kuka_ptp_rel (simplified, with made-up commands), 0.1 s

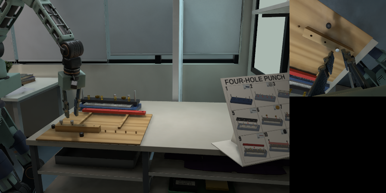R joints 27 42 -6 96 13 56 18, 440 -212 100, -14 22 -97, -85 -53 0, 28. Torso joints 392. Base. Camera 684 -1317 439, 6 97 -25, 100 -7 -2

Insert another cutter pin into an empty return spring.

PTP_REL {A1 0.06, A2 0.24, A3 0.03, A4 0.19, A5 0.06, A6 -0.42, A7 -0.13}
